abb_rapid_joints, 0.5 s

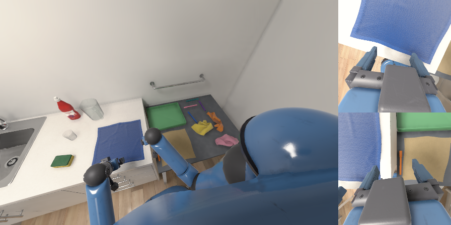R joints -28 0 128 -12 -105 23, 447 -69 994, 42 0 -91, 0 -100 0, 94. L joints -12 -15 140 -5 -98 10, 398 171 985, 45 0 -89, 0 -100 0, 94. Torso joints 730. Base. Head -25 50. Camera 100 -32 1651, 58 -27 -76, -42 -91 0
T_ROB_R: MoveAbsJ [-28.1,-0.2,127.9,-11.9,-105.1,22.8], vmax, fine, tool0;
T_ROB_R: g_MoveTo 94.0;
T_ROB_L: MoveAbsJ [-11.5,-15.3,140.0,-5.1,-98.2,9.7], vmax, fine, tool0;
T_ROB_L: g_MoveTo 94.0;
Set_torso [729.7];
Set_base [0.0,0.0,0.0];
Set_head [-24.9,49.9];

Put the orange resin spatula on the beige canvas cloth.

T_ROB_R: MoveAbsJ [-28.2,-0.2,128.0,-12.0,-105.2,22.8], vmax, fine, tool0;
T_ROB_L: MoveAbsJ [-11.4,-15.4,140.0,-5.0,-98.1,9.6], vmax, fine, tool0;
Set_base [10.7,-10.6,0.0];
Set_head [-24.8,50.0];
